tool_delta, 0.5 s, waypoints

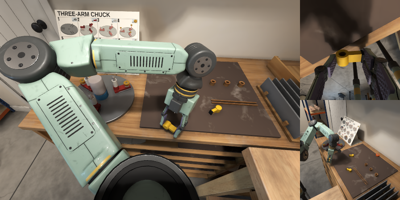R 75 421 224, -17 96 -23, 79 0 -61, 52. Camera 1337, 0 78 63, 100 0 0

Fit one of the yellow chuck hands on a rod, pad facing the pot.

R543429480517499554491
